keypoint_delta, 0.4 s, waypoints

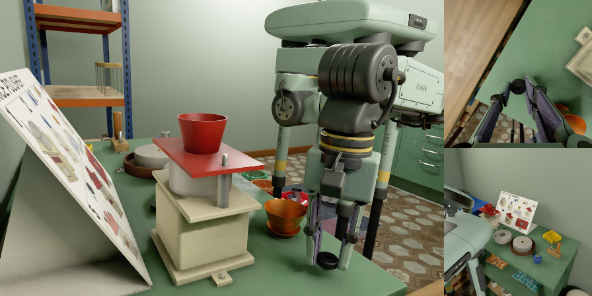R 163 245 374, 0 100 0, -87 0 49, 28. Base. Camera 1135, 1 26 97, 100 -5 0

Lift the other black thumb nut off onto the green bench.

R500516499513499493487499508 B500500500
